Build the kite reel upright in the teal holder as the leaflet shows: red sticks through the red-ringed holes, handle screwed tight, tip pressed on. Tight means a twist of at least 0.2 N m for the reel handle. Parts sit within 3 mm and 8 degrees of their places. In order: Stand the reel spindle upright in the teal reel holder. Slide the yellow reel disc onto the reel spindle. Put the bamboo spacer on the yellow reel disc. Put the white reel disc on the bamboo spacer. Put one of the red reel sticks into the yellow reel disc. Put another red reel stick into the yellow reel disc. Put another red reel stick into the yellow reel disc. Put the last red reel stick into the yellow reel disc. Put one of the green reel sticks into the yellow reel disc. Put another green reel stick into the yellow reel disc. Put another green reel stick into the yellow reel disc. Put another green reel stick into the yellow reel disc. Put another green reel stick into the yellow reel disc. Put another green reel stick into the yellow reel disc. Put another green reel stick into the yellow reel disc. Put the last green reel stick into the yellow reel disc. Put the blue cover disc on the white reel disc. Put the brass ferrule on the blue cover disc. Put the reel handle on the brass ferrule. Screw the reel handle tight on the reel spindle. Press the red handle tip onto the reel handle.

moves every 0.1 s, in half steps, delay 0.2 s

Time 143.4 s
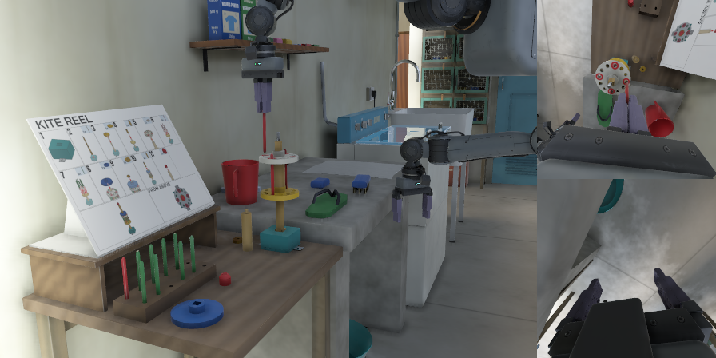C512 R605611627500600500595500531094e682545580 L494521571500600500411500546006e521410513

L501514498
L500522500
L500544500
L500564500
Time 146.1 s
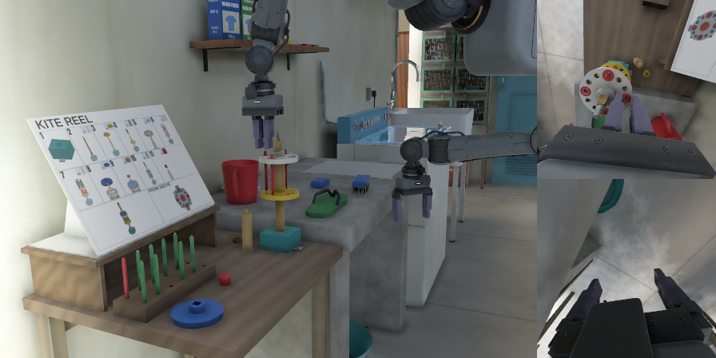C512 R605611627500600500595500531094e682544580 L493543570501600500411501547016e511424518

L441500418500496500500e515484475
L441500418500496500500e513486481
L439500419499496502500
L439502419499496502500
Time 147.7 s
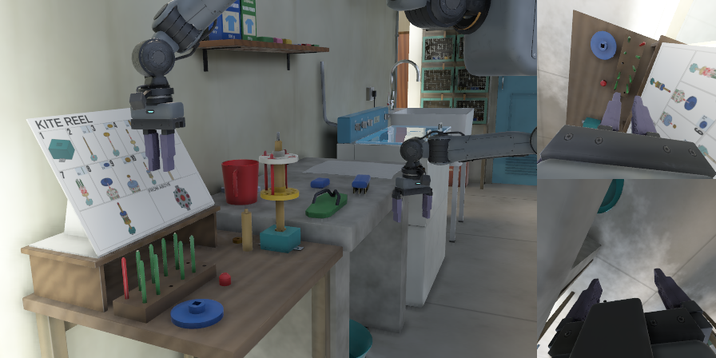C512 R605611627500600500595500531094e682545580 L441544499501600500406501534022e511432504

L444500425499496502500
L457502443
L473502464499498502500
L486500482
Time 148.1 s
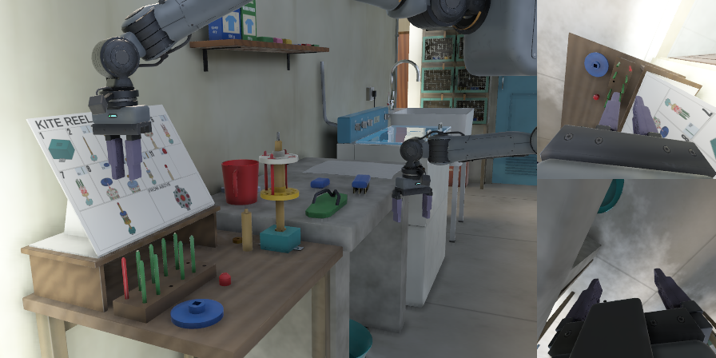C512 R605611627500600500595500531094e682545580 L428544482501600500405501531025e506448503

hold
hold
hold
R500508500e500508500 L498508499e500506500
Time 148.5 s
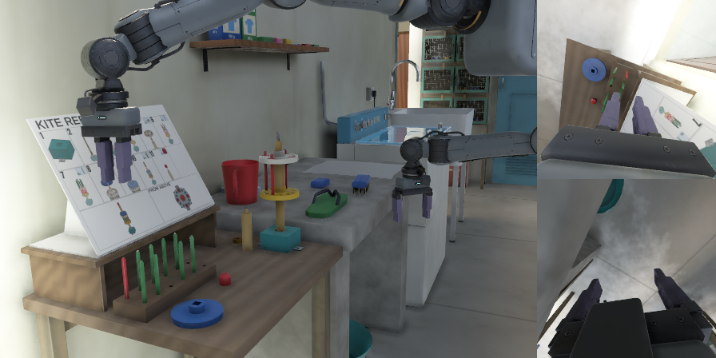C512 R605611627500600500595500531094e682545580 L426544479500600500405500530025e505455503

R500522500e500522500 L500522500e500520500
R500536500e500536500 L502538501e500536500
R500548500e498542499 L500548500e500546500
R500554500e498542499 L500552500e500550500
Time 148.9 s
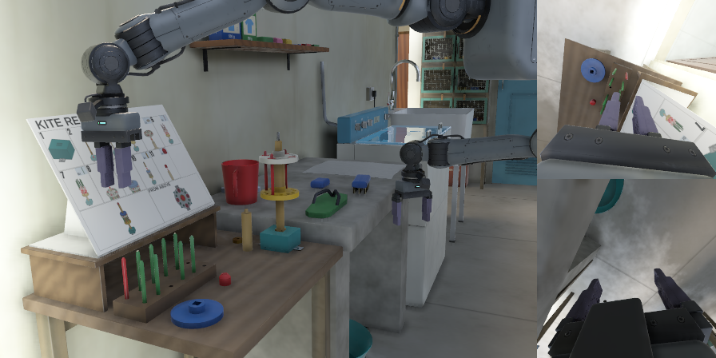C512 R605615627500600500595500531094e682547580 L426548479500600500405500530025e505457503

R501546498e500540500 L500544500e500544500
R500538500e502540501 L500538500e500538500
R500538500e500540500 L498538499e500538500
R500540500e500540500 L500540500e500540500
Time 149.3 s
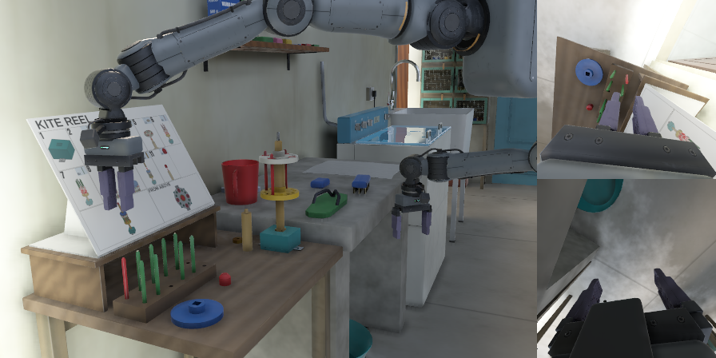C512 R605626627500600500595500531094e682556580 L426558479500600500405500530025e505468503

R500540500e500540500 L500538500e500540500
R500538500e500540500 L500538500e500540500
R500532500e501540498 L500532500e500534500
R500518500e502532499 L500518500e502520501
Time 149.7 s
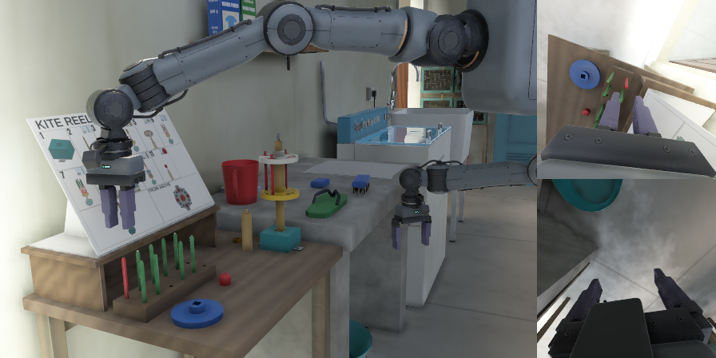C512 R605635627500600500595500531094e682565580 L426567478500600500405500530025e505476503

hold
hold
hold
hold
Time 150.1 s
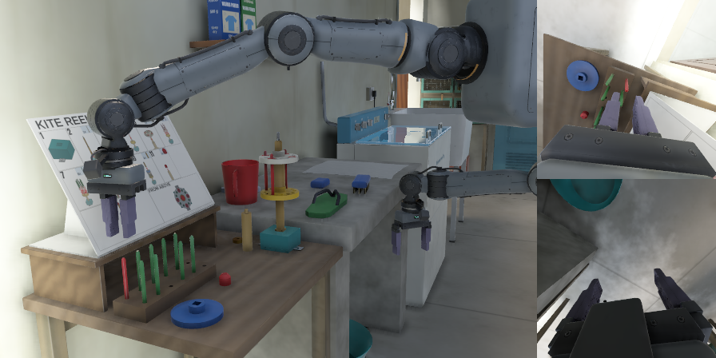C512 R605638627500600500595500531094e682571580 L426570478500600500405500530025e505481503

hold
L500530500
L500556500
L502558501
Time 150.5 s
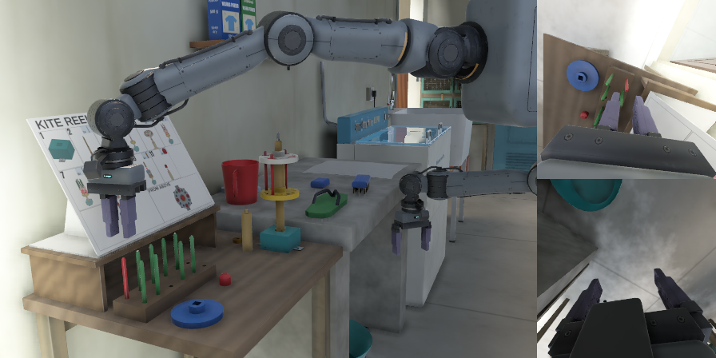C512 R605638627500600500595500531094e682571580 L426571478500600500405500530025e505481503

L500544500
L498530499
L498518499
hold
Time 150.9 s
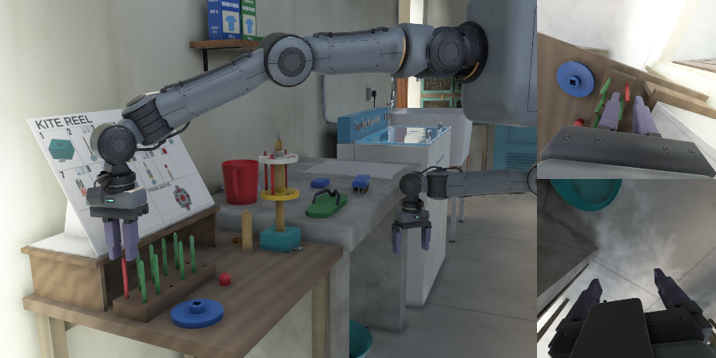C512 R605638627500600500595500531094e682571580 L426582478500600500405500530025e505491504

hold
L499500502
hold
L500500500500500500474
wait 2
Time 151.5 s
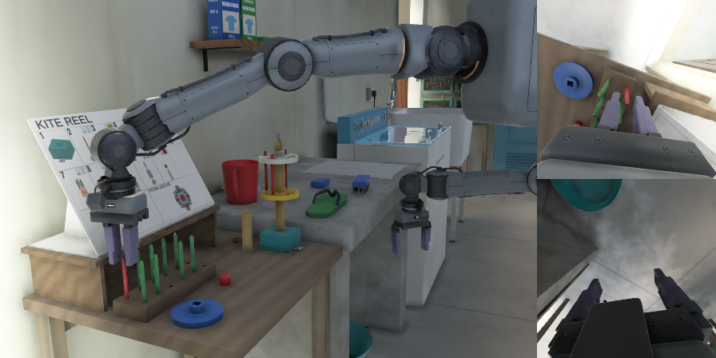C512 R605638627500600500595500531094e682571580 L426584478500600500405500530025e505493504

hold
hold
hold
L500496500
L500474500
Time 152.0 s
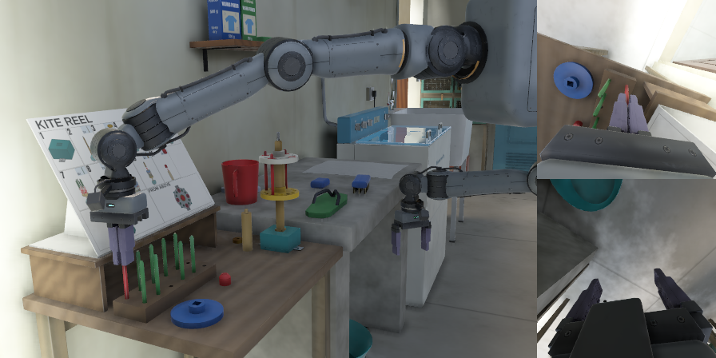C512 R605638627500600500595500531094e682571580 L426584478500600500405500530007e505493504

L500448500
L498426499
L500416500
L502408501
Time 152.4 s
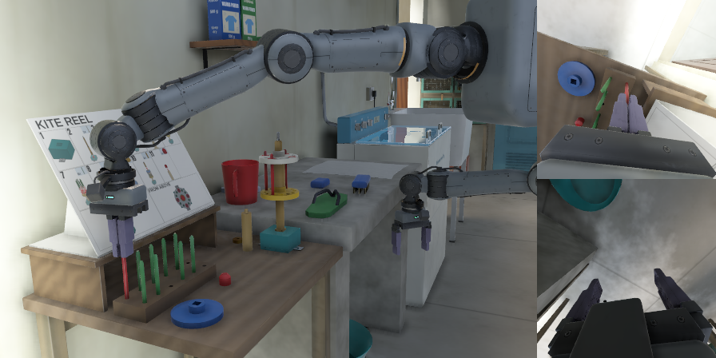C512 R605638627500600500595500531094e682571580 L426578479500600500405500530006e505487503

L509406506
L528424526500502500500
L549444550
L563458565501504498500e541404492
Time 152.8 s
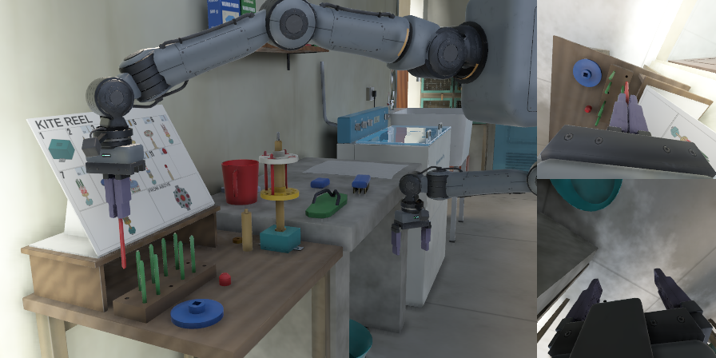C512 R605638627500600500595500531094e682571580 L426558479500600500405500530006e507471503

L571464569501504498500e546414492
L574466572501504498500
L574466572501504498500
L572466571501504498500
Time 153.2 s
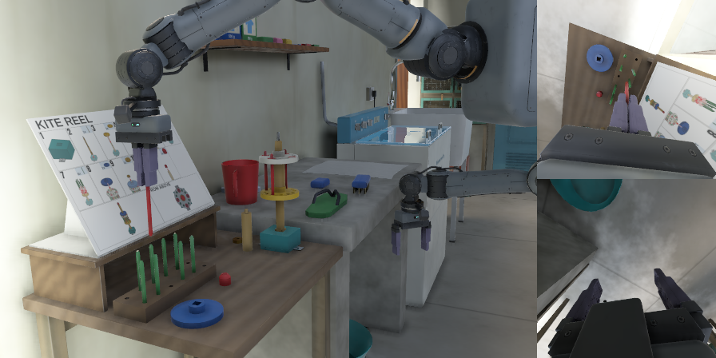C512 R605638627500600500595500531094e682571580 L437549490499600500405499533006e516449502

L571466573501504498500
L571466573501504498500
L570468573501504498500
L571468573502504499500e541474478
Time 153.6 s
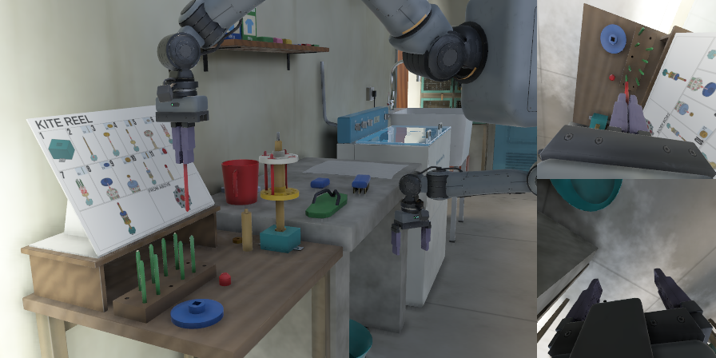C512 R605638627500600500595500531094e682571580 L455540507500600500407500536006e527435501

L572466571502504499500e535494455
L572466571501504498500e522510448
L571468573501504498500e509522451
L569466574501504498500e497530456
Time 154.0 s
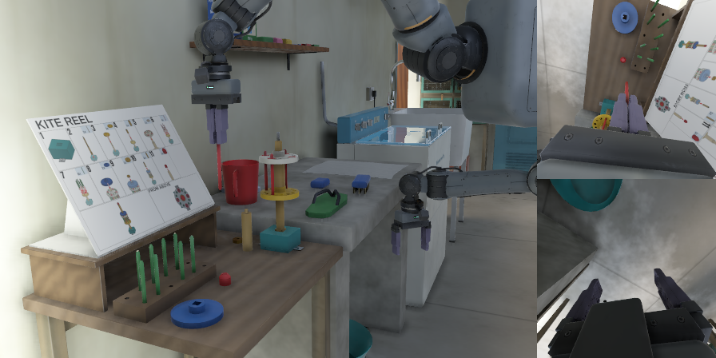C512 R605638627500600500595500531094e682571580 L469534521500600500408500538006e537428496

L570466573501504498500e488534466
L571466573500506500500e490520485
L571468573
L571470575501504498500
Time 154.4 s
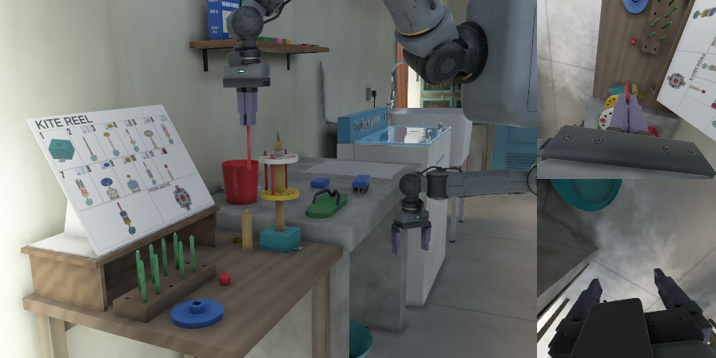C512 R605638627500600500595500531094e682571580 L487525539500600500409500542006e538434486

L571476573
L567490568503504497500
L557506559
L536518537501502498500
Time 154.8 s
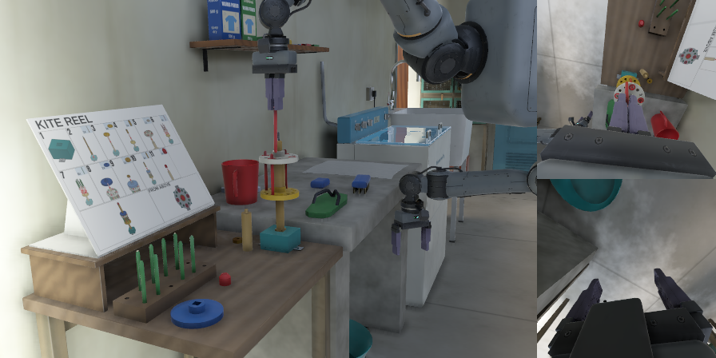C512 R605638627500600500595500531094e682571580 L503518554499600499411499545006e536433488

L512522516
L501514504
hold
hold
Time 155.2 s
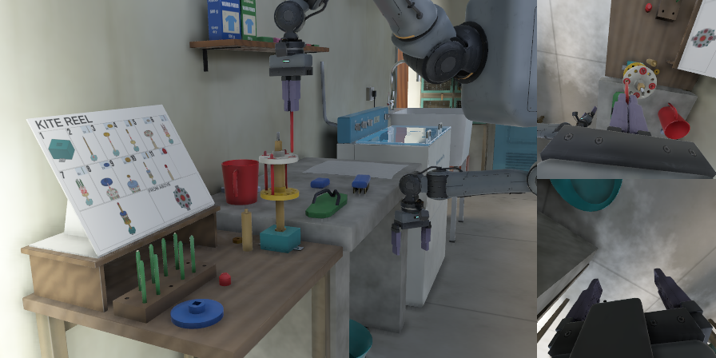C512 R605638627500600500595500531094e682571580 L511521563500600500411500546006e532435492

hold
L498504499
L498510499501502498500
L500518500
L500526500
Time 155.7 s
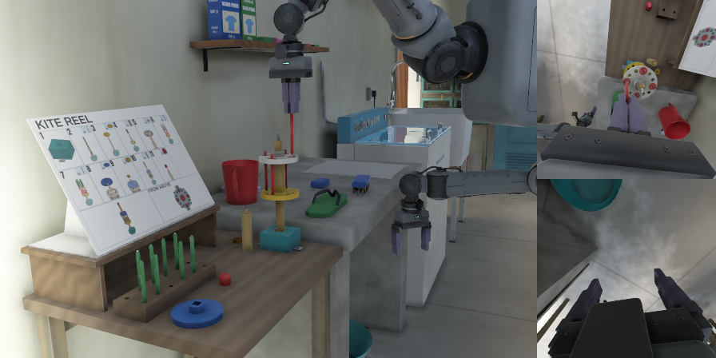C512 R605638627500600500595500531094e682571580 L511522563500600500411500546006e531435492

L500548500
L500568500
L500576500e471526515
L500574500
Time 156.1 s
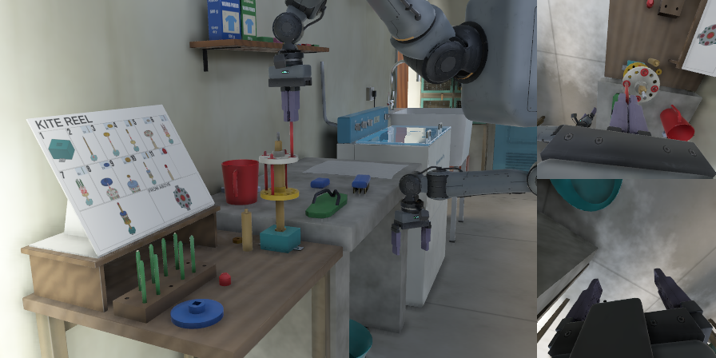C512 R605638627500600500595500531094e682571580 L511527563501600500412501547006e528438492

L500560500
L500542500
L500524500
L500514500
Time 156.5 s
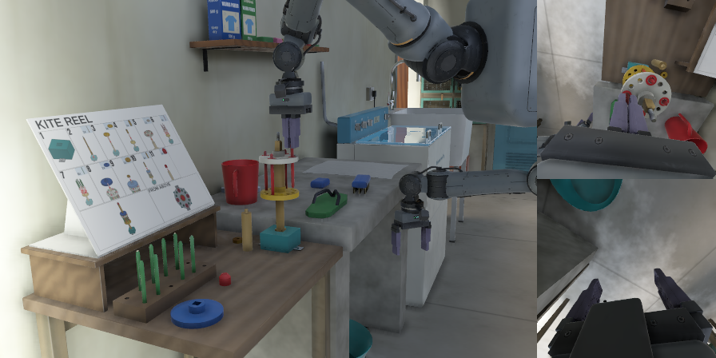C512 R605638627500600500595500531094e682571580 L511544563501600500412501547006e522444495

hold
hold
L500500500
hold
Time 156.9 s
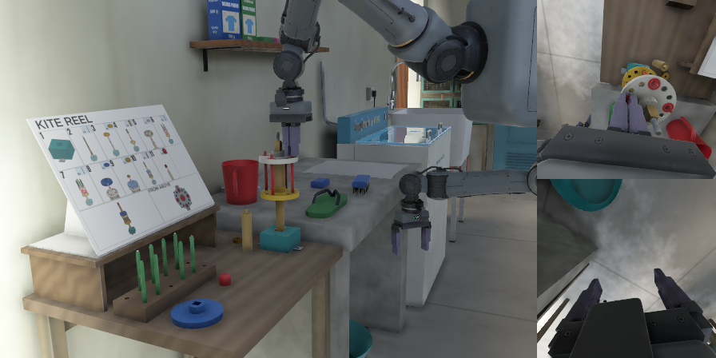C512 R605638627500600500595500531094e682571580 L511548563501600500412501547006e520446496

L500500500498500499510
hold
L500500500500500500500
hold
L500496500
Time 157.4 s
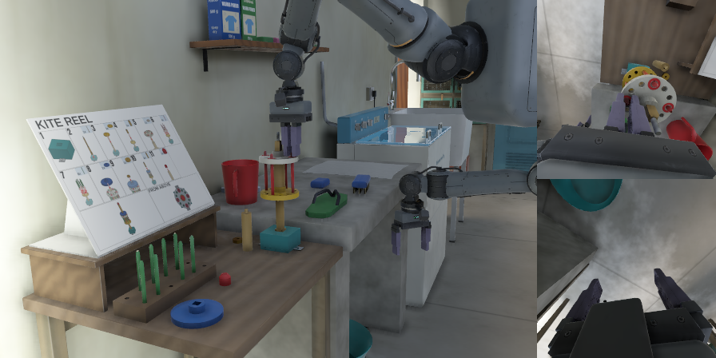C512 R605638627500600500595500531094e682571580 L511548563501600500412501547016e520446496

L500482500
L493468494500498500500
L470474471500492500500
L444490448500484500500
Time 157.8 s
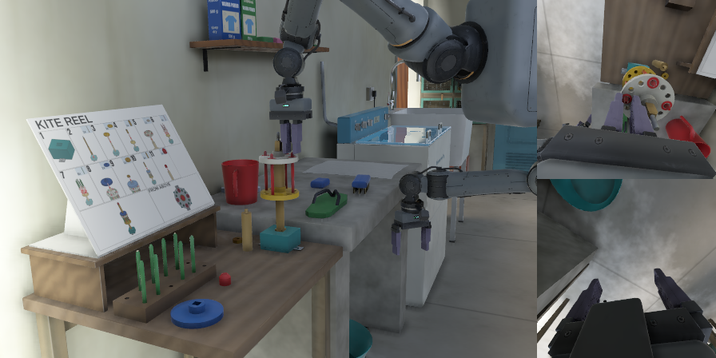C512 R605638627500600500595500531094e682571580 L510545562501600500412501547016e521445496

L430506436500482500500
L429516433499482502503
L432528436499482502500
L434540439500482500504
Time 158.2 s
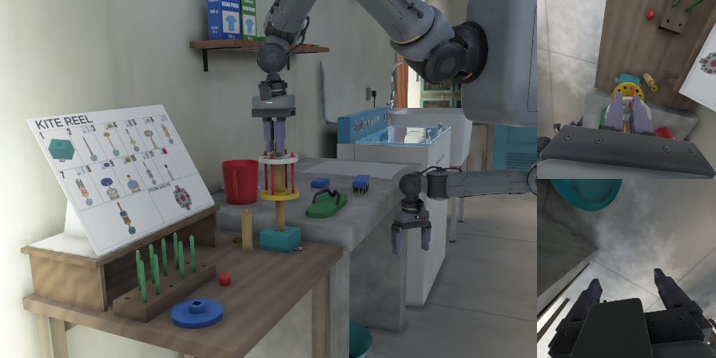C512 R605638627500600500595500531094e682571580 L498544551501600500407501537016e526443490

L436546437500482500500
L436548439499482502500
L436548439499482502500
L436548439499484502503
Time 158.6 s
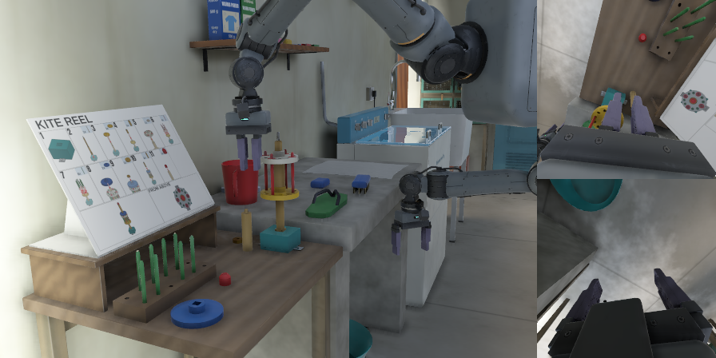C512 R605638627500600500595500531094e682571580 L484553537501600500403501523020e526445488

L435548441499484502500
L436548439499482502500
L436548439499482502500
L437548442499484502500
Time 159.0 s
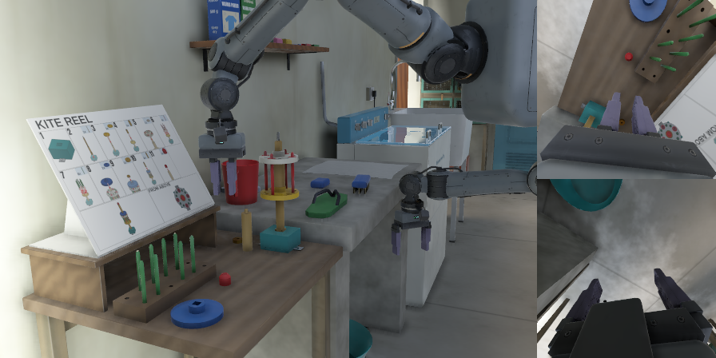C512 R605638627500600500595500531094e682571580 L469564524501600500401501511023e522451488

L444548448500486500500
L454548456500488500503
L471546476499492502500
L490544491499496502500
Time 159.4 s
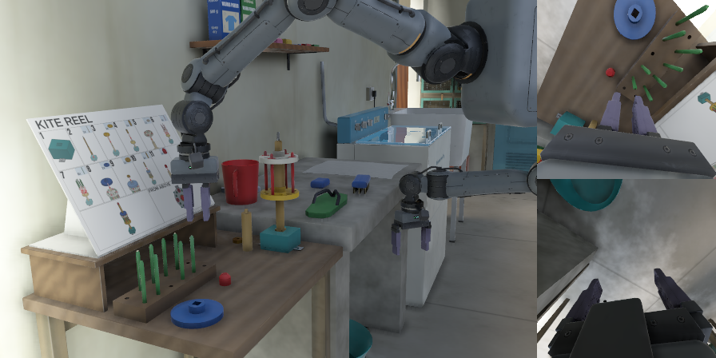C512 R605638627500600500595500531094e682571580 L456575511501600500400501499023e516460490

L500534500
L500520500
L498508499
hold
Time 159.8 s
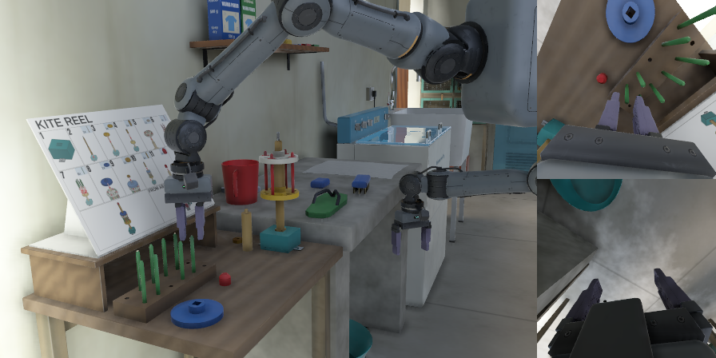C512 R605638627500600500595500531094e682571580 L454583509500600500400500496026e512466492

hold
hold
hold
L500500500500500500473
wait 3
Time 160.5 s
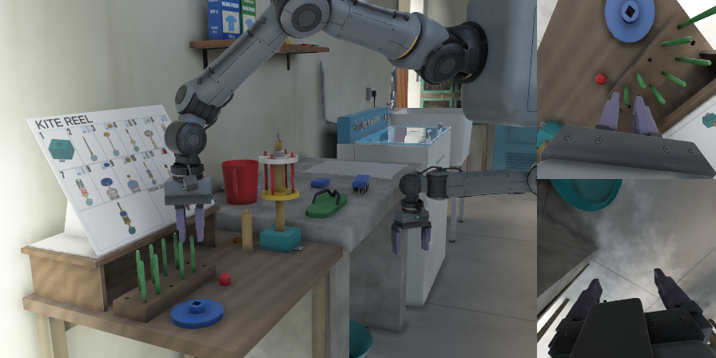C512 R605638627500600500595500531094e682571580 L454584509500600500400500496026e512467492

hold
hold
L502496501
L502474501
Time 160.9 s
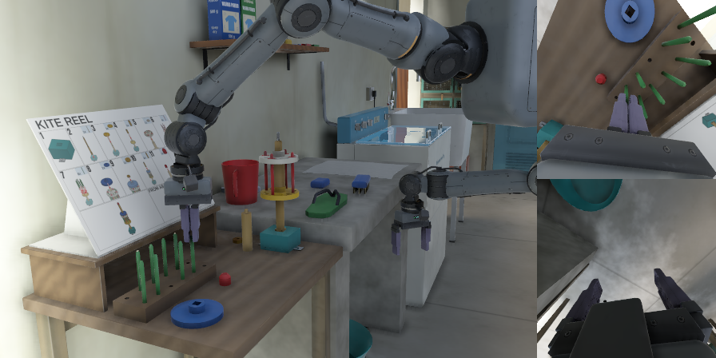C512 R605638627500600500595500531094e682571580 L454584509500600500400500496006e512467492

L500450500
L498432499
L501422504
L515422523
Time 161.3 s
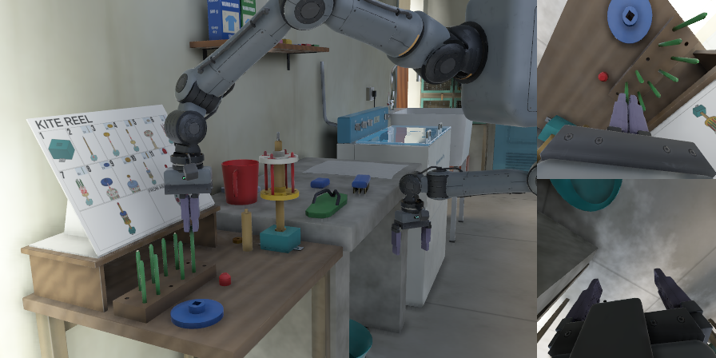C512 R605638627500600500595500531094e682571580 L454576509500600500400500496006e514463491

L530428543
L539432556
L542432561
L543430563
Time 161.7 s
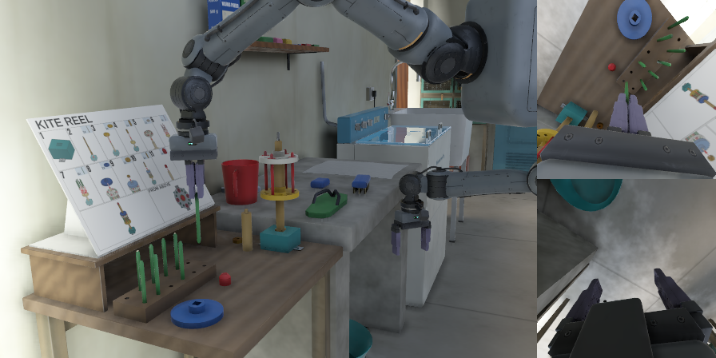C512 R605638627500600500595500531094e682571580 L457561514500600500400500496006e519454490

L543430563
L543432563
L543436565
L544440568e512472516
